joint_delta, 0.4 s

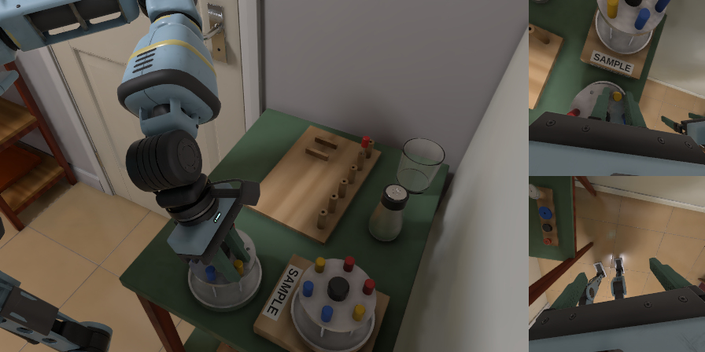R joints 20 -1 -15 114 0 -115 15, 359 -166 765, 0 0 -100, 0 -100 0, 110. L joints 120 30 -115 116 -116 61 -101, 484 89 942, 40 -13 -91, -28 -96 1, 26. Torso joints 462. Base. Camera 564 -220 1474, -8 68 -73, 99 10 -1

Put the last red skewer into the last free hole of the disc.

L520505513507528511488500 B500500500
